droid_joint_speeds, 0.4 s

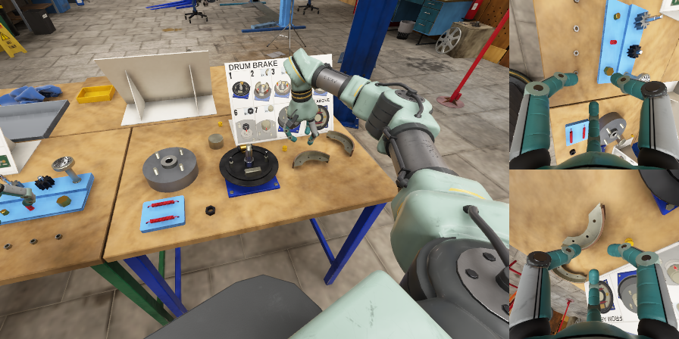R joints 81 52 -77 63 -150 122 148, 551 -514 104, -7 -18 -98, 100 -2 -7, 46, tips 0 -31 147, 27 16 146, -27 15 146. L joints 79 42 -68 92 -152 107 31, 636 269 164, 42 3 -91, 85 33 40, 56, tips 0 36 147, 31 -18 146, -31 -18 147. Torso joints 398. Base. Head -31 45. Camera 97 -43 575, 61 -37 -71, -52 -86 0

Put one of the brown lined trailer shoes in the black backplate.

[-0.02, -0.01, 0.01, -0.01, 0.00, -0.02, 0.03, 0.68, 0.000, 0.000, 0.000, 0.000, 0.000, 0.000, 0.000, 0.000, 0.000, 0.00, 0.00, 0.00, 0.00, 0.00, 0.00, 0.00, 0.61, 0.000, 0.000, 0.000, 0.000, 0.000, 0.000, 0.000, 0.000, 0.000, 0.000, 0.000, 0.000, 0.000, 0.00, 0.00]
